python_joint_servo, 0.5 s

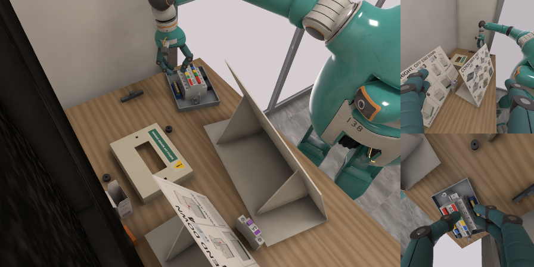R joints -31 80 49 100 -84 103 -123, 223 -585 141, -9 15 -98, 47 -86 -17, 22, tips 0 -20 145, 12 19 146, -12 19 146. L joints 69 50 -5 93 -60 91 -123, 452 116 413, -9 -91 -40, -100 10 0, 126, tips 0 75 145, 12 -74 147, -12 -74 147. Torso joints 469. Base. Camera 817 -150 739, -55 -30 -78, -55 83 7
right.servo_j([-0.547, 1.388, 0.850, 1.740, -1.469, 1.806, -2.148])
right.gripper.move(0.022)
right.move_thumb(0.000, -0.020, 0.145)
right.move_index(0.012, 0.019, 0.146)
right.move_middle(-0.012, 0.019, 0.146)
left.servo_j([1.209, 0.865, -0.080, 1.624, -1.042, 1.590, -2.153])
left.gripper.move(0.126)
left.move_thumb(0.000, 0.075, 0.145)
left.move_index(0.012, -0.074, 0.147)
left.move_middle(-0.012, -0.074, 0.147)
torso.move(0.469)
base.move(0.000, 0.000, 0.000)

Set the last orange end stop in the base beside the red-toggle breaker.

right.servo_j([-0.154, 1.674, 0.285, 1.481, -0.941, 1.548, -1.672])
right.gripper.move(0.016)
right.move_thumb(0.000, -0.017, 0.145)
right.move_index(0.012, 0.017, 0.146)
right.move_middle(-0.012, 0.017, 0.146)
left.servo_j([1.210, 0.866, -0.079, 1.626, -1.041, 1.589, -2.151])
